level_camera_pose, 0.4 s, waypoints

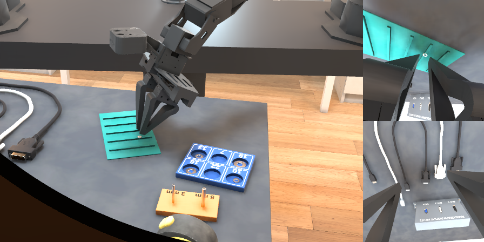R -342 215 627, 2 100 2, 100 -2 0, 66. L -55 369 631, -44 87 -20, 40 0 -92, 14. Camera 396, 1 49 87, 100 -3 0
R415554407502600502600498500066 L486592408456587480540500408014

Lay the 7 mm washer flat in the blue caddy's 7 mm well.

L485594407455587480540500408014
